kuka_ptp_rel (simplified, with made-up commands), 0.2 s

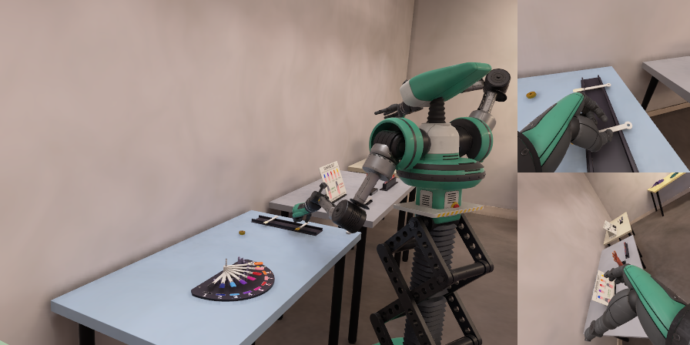R joints 3 140 31 138 -114 63 7, 478 -175 543, 85 40 -34, 38 -92 -12, 96, tips 15 -12 123, 21 106 124, 4 106 125, -13 107 122, -28 104 102. L joints 4 32 -19 102 7 -43 78, 527 215 48, 35 -46 -82, -83 -55 -5, 6, tips 15 -31 124, 16 -62 125, 6 -44 75, -10 -40 66, -22 -39 59. Torso joints 291. Base. Camera -1081 1423 677, 84 -50 -20, -50 -86 4

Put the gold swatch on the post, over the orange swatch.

R: PTP_REL {A1 -0.16, A2 0.08, A3 0.00, A4 -0.12, A5 -0.05, A6 -0.06, A7 0.02}
L: PTP_REL {A1 0.37, A2 0.08, A3 -0.27, A4 -0.57, A5 0.59, A6 0.38, A7 -0.36}
L: GRIP(6.3)
